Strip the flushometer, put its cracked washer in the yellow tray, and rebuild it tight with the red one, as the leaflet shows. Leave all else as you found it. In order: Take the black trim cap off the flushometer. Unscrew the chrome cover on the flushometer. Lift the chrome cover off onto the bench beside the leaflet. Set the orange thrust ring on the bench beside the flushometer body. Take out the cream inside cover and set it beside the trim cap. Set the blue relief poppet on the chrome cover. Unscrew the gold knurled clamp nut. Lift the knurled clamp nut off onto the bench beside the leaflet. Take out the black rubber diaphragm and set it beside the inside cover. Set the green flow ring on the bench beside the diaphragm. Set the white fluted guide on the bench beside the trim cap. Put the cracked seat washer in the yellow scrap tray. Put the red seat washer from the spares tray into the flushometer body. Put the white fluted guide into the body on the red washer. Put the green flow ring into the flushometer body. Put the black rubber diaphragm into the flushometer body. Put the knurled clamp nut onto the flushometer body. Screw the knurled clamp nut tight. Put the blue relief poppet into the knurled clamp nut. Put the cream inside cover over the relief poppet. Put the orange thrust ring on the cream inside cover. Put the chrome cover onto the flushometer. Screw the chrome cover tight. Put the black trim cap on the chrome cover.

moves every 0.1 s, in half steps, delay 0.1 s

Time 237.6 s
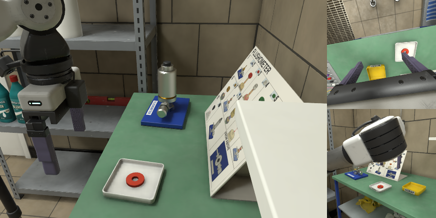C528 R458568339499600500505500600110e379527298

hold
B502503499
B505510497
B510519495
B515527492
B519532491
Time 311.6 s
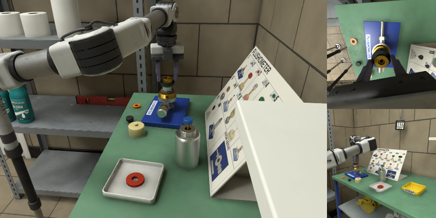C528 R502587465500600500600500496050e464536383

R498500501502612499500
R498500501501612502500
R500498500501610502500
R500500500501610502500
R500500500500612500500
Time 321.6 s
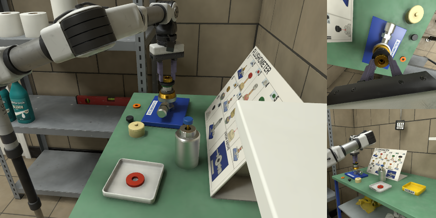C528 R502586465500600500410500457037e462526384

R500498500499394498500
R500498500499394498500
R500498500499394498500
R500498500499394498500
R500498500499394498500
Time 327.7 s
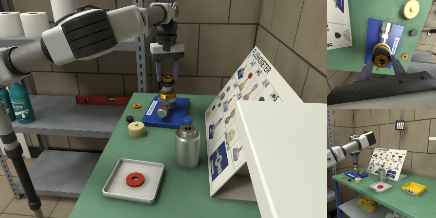C528 R502586465500600500402500478050e462527384

hold
hold
hold
hold
hold
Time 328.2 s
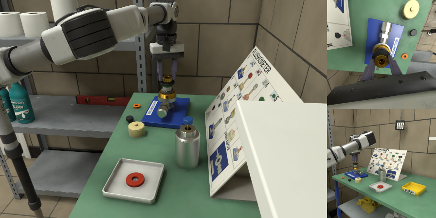C528 R502586465500600500402500478037e462527384

R500500500500492500500
R500500500500456500500
R500500500499416498500
R500500500499398498500
R500498500499394498500
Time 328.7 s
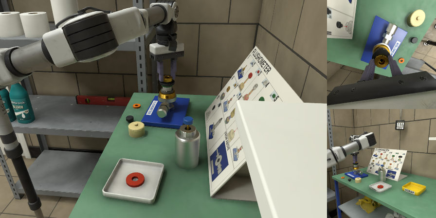C528 R502586465500600500414500448037e462529383

R500498500500394500500e507526496
R500498500500394500500
R500498500499394498500
R500498500499392498500
R500498500499392498500
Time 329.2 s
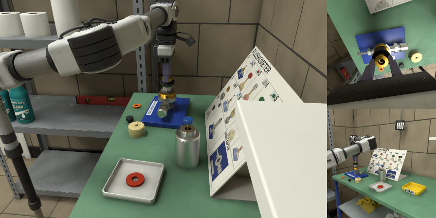C528 R502586465500600500495500400037e464535383

R500498500499394498500
R500498500499394498500
R500498500499394498500
R500498500499394498500
R500498500499394498500
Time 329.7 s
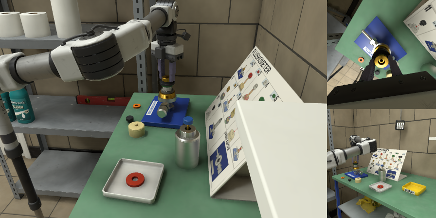C528 R502586465500600500581500441037e465538383

R500498500499394498500
R500498500498392497500
R500498500498392497500
R500498500499394498500
R500498500499394498500
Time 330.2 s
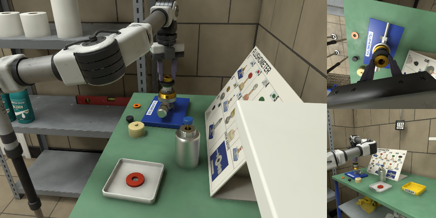C528 R502586465500600499593501536037e466541383

R500496500499394498500
R500496500499394498500
R500496500500394500500e497486499
R500494500500392500500
R500494500499392498500
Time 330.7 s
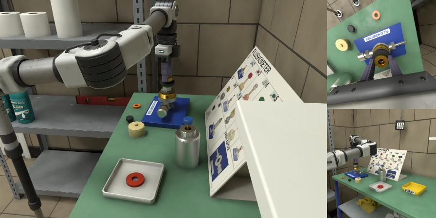C528 R502586465500600499531501595037e466542383

R500494500499394498500
R500492500499402498500
R500492500499438498500
R500498500500476500500
hold
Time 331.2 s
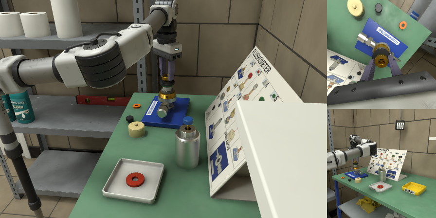C528 R502585465500600500441500580037e466542384

hold
R499494498
R500488496500506500500
R508484479500528500500
R516484457500554500500e486470469
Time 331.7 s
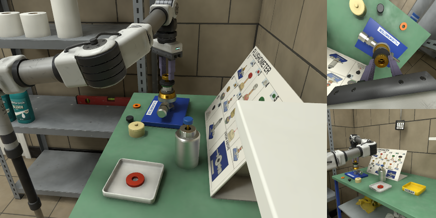C528 R502584465500600500440500580037e466542383

R522496435500578500500e478462452
R527510421500592500500e476476445
R529524417501596502500
R530534419501596502500
R528544422500596500500
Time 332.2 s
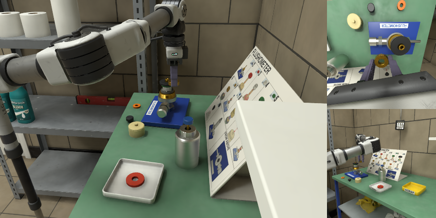C528 R509584448500600500507500600037e461537371

R526548428502596499500
R525556433502596499500
R522564440500596500500
R518572449500598500500
R516578460502596499500
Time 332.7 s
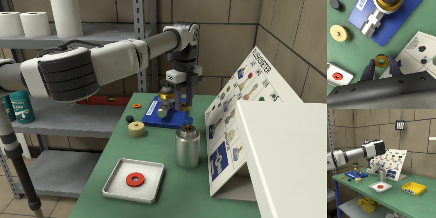C528 R515597430500600500577500564037e456541360

R509576473502586499500
R505568485501572502500
R501552495500544500500
R500536500
R500518500
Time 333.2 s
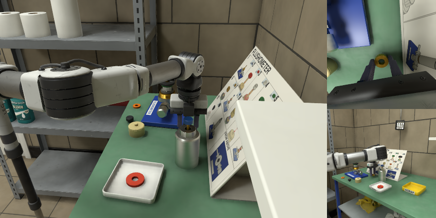C528 R518618422500600500600500490037e456548357

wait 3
R500500500
hold
R500502500
hold
hold
R500500500500502500517
hold
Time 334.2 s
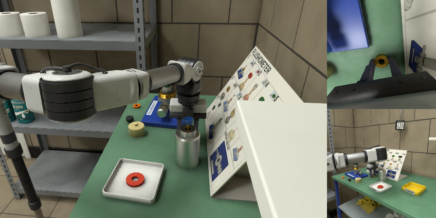C528 R518620422500600499599500490037e456549357

hold
hold
hold
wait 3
R500488500
R499468503500500500522
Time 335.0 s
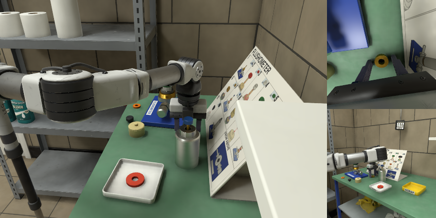C528 R518620422500600499599500489054e456549357

R496436509
R493412519
R487404536
R480406552
R475414567
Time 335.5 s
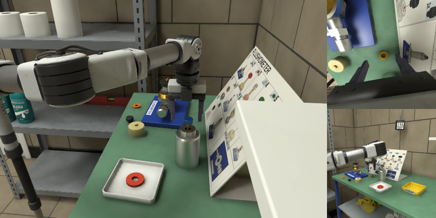C528 R516603426500600499599499489076e456540359

R472424578
R470436586501498502500
R468446590
R465456593
R466468595
